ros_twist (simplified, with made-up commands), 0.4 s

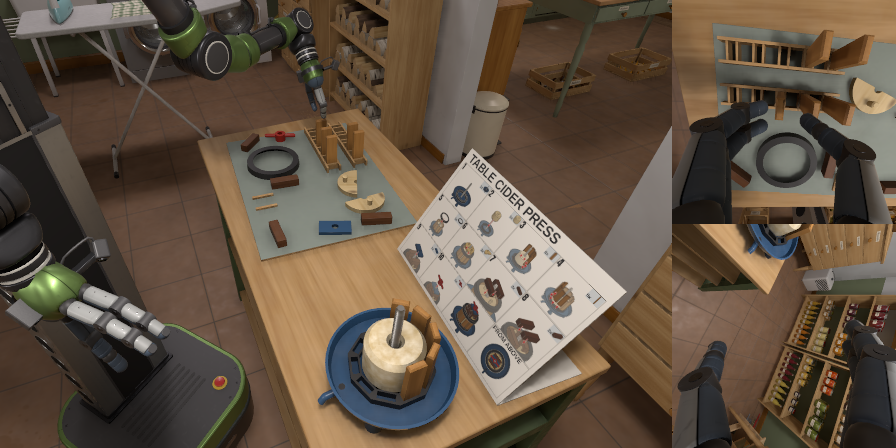R 457 -169 296, 76 10 -64, 63 9 77, 126, tips 0 -75 146, 12 74 147, -12 74 147. L 198 722 156, 13 14 -98, 75 -67 0, 35, tips 0 26 146, 12 -26 146, -12 -25 146. Base. Camera 818 -306 773, -36 65 -67, 87 49 1

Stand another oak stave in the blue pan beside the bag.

right_twist: {linear: {x: 0.001, y: -0.001, z: -0.001}, angular: {x: 0.00, y: 0.00, z: 0.00}}
right_gripper: {position: 0.126}
right_thumb: {thumb_x: 0.000, thumb_y: 0.000, thumb_z: 0.000}
right_index: {index_x: 0.000, index_y: 0.000, index_z: 0.000}
right_middle: {middle_x: 0.000, middle_y: 0.000, middle_z: 0.000}
left_twist: {linear: {x: -0.001, y: 0.002, z: -0.014}, angular: {x: 0.00, y: -0.01, z: 0.00}}
left_gripper: {position: 0.035}
left_thumb: {thumb_x: 0.000, thumb_y: 0.000, thumb_z: 0.000}
left_index: {index_x: 0.000, index_y: 0.000, index_z: 0.000}
left_middle: {middle_x: 0.000, middle_y: 0.000, middle_z: 0.000}
cmd_vel: {linear: {x: 0.000, y: 0.000}, angular: {z: 0.000}}
